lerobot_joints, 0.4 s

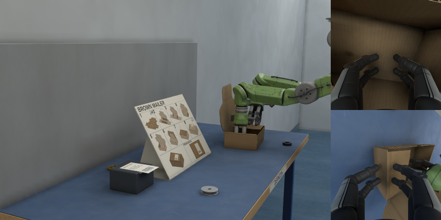R joints 9 -27 71 56 71 -117 -47, 480 -128 919, 14 52 -85, 12 84 53, 30, tips 18 -22 146, 18 24 147, -18 21 146, -18 -21 147. L joints -21 11 42 41 38 -114 -33, 542 19 858, 1 -1 -100, 2 100 -1, 31, tips 18 24 147, 18 -24 147, -18 -25 147, -18 26 147. Torso joints 779. Base. Camera 498 2014 1350, 20 -96 -17, -98 -21 0
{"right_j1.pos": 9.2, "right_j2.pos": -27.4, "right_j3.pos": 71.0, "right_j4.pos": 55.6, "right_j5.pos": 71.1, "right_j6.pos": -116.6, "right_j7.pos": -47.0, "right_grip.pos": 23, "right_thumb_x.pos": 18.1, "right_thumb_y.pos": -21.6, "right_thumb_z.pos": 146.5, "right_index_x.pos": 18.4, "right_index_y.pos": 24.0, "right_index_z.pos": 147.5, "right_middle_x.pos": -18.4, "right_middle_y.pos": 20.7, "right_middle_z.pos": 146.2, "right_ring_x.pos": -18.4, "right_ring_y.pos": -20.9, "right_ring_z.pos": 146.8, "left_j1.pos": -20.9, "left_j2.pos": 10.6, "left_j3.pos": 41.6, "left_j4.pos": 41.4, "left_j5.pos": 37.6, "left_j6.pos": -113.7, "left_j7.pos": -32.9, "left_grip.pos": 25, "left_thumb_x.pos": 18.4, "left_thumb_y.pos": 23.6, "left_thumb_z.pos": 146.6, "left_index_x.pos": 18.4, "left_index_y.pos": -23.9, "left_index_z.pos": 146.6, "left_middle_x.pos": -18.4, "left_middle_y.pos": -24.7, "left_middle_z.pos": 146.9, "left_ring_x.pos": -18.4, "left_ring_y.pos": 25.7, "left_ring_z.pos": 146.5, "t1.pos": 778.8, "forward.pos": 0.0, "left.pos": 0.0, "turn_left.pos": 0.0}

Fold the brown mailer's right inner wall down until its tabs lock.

{"right_j1.pos": -1.8, "right_j2.pos": -29.1, "right_j3.pos": 71.4, "right_j4.pos": 60.3, "right_j5.pos": 51.9, "right_j6.pos": -113.9, "right_j7.pos": -39.7, "right_grip.pos": 10, "right_thumb_x.pos": 18.1, "right_thumb_y.pos": -21.6, "right_thumb_z.pos": 147.3, "right_index_x.pos": 18.4, "right_index_y.pos": 16.1, "right_index_z.pos": 146.2, "right_middle_x.pos": -18.4, "right_middle_y.pos": 21.4, "right_middle_z.pos": 146.0, "right_ring_x.pos": -18.4, "right_ring_y.pos": -20.7, "right_ring_z.pos": 146.8, "left_j1.pos": -20.7, "left_j2.pos": 10.0, "left_j3.pos": 39.9, "left_j4.pos": 41.6, "left_j5.pos": 36.6, "left_j6.pos": -111.3, "left_j7.pos": -34.1, "left_grip.pos": 31, "left_thumb_x.pos": 19.2, "left_thumb_y.pos": 26.9, "left_thumb_z.pos": 148.5, "left_index_x.pos": 18.4, "left_index_y.pos": -27.5, "left_index_z.pos": 148.4, "left_middle_x.pos": -18.4, "left_middle_y.pos": -24.1, "left_middle_z.pos": 147.0, "left_ring_x.pos": -18.4, "left_ring_y.pos": 30.0, "left_ring_z.pos": 147.5, "t1.pos": 777.5, "forward.pos": -0.1, "left.pos": -0.1, "turn_left.pos": 0.0}
